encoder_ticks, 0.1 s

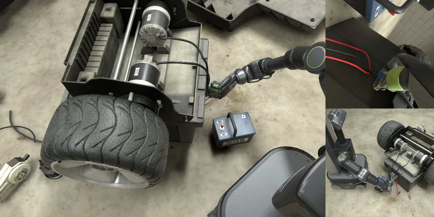R joints 98 39 19 71 59 -67 127, 558 -134 216, 85 50 -17, -52 85 -7, 4, tips 15 43 113, 17 78 113, 7 50 64, -12 46 58, -25 44 53. Torso joints 136. Camera 172 295 1119, 42 -23 -88, -63 -77 -10
3167,2497,2267,2857,2721,1283,3494,4,15,43,113,17,78,113,7,50,64,-12,46,58,-25,44,53,136

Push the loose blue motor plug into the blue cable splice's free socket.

3167,2497,2267,2857,2721,1283,3494,5,15,43,113,17,80,113,7,50,65,-12,46,59,-25,44,54,136
